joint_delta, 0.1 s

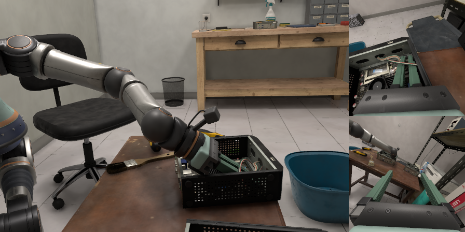R joints 17 9 -17 137 -124 66 -37, 393 21 222, 44 89 -7, 84 -39 38, 80. L joints 58 58 -61 64 -162 65 77, 572 650 33, 40 74 -54, 86 -51 -6, 8. Torso joints 21. Camera 1021 307 358, -89 35 -31, 38 92 -5

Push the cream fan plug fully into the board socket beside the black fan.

R499500500501501499499500 L500500499503493503502502
